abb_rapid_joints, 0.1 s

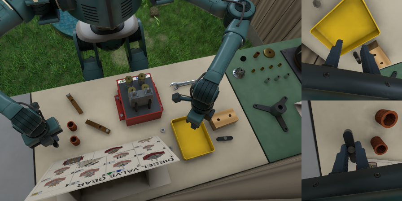R joints 81 59 -92 99 -96 82 -158, 460 -307 71, 0 0 -100, -32 95 0, 15. L joints 95 38 -100 84 -93 83 -92, 549 221 132, 10 9 -99, -66 75 0, 38. Torso joints 397. Base. Camera 754 -57 881, -40 17 -90, 28 96 5
T_ROB_R: MoveAbsJ [81.5,59.3,-92.0,99.4,-95.7,81.6,-157.9], vmax, fine, tool0;
T_ROB_R: g_MoveTo 15.4;
T_ROB_L: MoveAbsJ [95.3,37.6,-100.4,84.2,-92.8,83.2,-91.7], vmax, fine, tool0;
T_ROB_L: g_MoveTo 37.6;
Set_torso [396.8];
Set_base [0.0,0.0,0.0];

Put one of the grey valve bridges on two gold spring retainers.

T_ROB_R: MoveAbsJ [87.3,58.8,-94.1,108.3,-92.9,84.6,-145.7], vmax, fine, tool0;
T_ROB_R: g_MoveTo 7.2;
T_ROB_L: MoveAbsJ [93.4,38.1,-101.3,75.6,-93.7,81.8,-90.0], vmax, fine, tool0;
Set_torso [392.0];
Set_base [0.0,0.1,0.0];
